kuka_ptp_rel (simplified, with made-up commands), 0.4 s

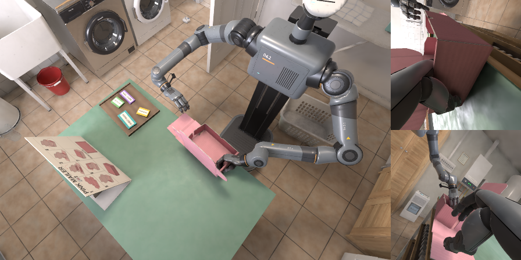R joints -15 56 8 92 133 -85 -93, 374 -348 82, 9 61 -79, 19 76 62, 46, tips 17 16 123, 26 78 125, 6 78 124, -15 78 121. L joints 33 51 -71 110 25 -26 -27, 525 37 29, 64 -4 -76, 11 99 4, 3, tips 14 -41 122, 25 -60 123, 6 -61 124, -14 -61 121. Torso joints 757. Base. Camera 834 98 1124, -33 -26 -91, -61 79 -1

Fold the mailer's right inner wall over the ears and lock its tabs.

R: PTP_REL {A1 1.10, A2 2.11, A3 -2.01, A4 13.56, A5 -3.85, A6 11.33, A7 11.11}
L: GRIP(0.0)
